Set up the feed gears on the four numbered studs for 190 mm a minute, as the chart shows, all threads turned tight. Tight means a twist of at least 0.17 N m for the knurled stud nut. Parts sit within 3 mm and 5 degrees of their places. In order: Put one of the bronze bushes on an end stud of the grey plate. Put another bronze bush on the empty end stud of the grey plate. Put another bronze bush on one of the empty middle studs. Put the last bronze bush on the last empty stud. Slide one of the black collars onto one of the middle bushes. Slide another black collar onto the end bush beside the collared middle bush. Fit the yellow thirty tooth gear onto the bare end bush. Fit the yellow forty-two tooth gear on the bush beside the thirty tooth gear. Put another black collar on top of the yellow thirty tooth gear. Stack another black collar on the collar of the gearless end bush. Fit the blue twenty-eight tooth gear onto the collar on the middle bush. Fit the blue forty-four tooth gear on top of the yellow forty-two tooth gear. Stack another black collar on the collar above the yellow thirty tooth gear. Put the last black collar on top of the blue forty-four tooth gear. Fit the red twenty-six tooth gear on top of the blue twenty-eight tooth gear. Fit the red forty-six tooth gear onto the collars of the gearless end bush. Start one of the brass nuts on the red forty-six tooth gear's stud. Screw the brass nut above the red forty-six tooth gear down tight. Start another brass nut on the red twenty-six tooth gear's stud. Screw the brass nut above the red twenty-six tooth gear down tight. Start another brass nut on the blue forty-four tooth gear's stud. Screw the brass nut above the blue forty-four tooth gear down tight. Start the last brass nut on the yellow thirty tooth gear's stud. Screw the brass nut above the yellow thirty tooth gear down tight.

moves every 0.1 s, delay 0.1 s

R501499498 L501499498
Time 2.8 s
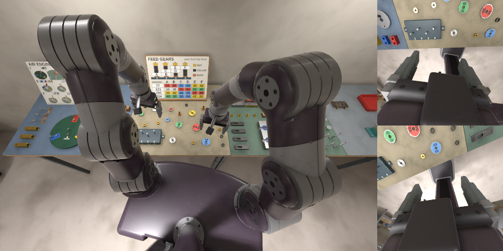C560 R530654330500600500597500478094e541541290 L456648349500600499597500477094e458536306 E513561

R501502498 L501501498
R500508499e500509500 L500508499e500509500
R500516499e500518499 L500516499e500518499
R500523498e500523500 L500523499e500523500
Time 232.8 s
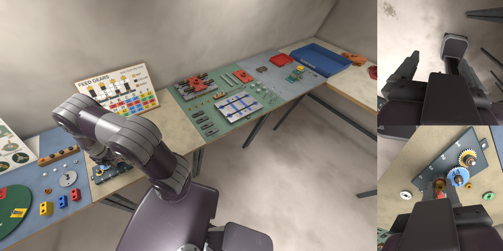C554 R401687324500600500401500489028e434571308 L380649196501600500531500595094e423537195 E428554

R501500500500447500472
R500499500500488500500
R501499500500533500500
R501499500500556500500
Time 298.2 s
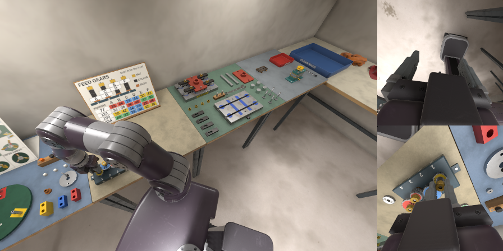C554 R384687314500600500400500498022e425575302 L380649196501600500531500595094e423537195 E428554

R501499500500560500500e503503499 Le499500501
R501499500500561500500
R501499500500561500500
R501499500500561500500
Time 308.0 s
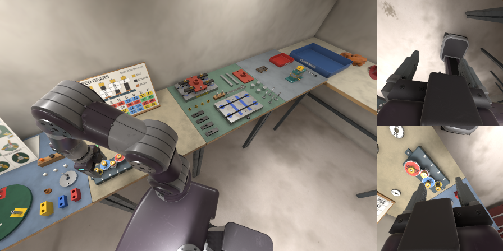C554 R403661308500600500502500400070e446551296 L380649196501600500531500595094e423537195 E428554

hold
hold
hold
hold
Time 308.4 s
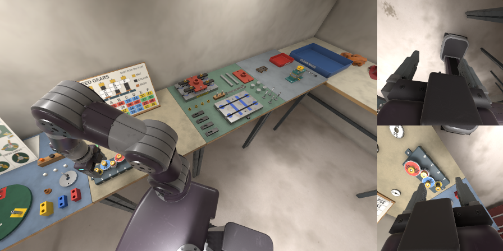C554 R403661308500600500502500400070e446551296 L380649196501600500531500595094e423537195 E428554

hold
hold
hold
hold
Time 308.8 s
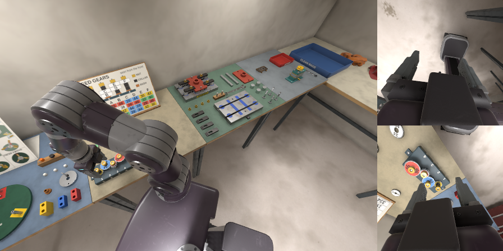C554 R403661308500600500502500400070e446551296 L380649196501600500531500595094e423537195 E428554

done
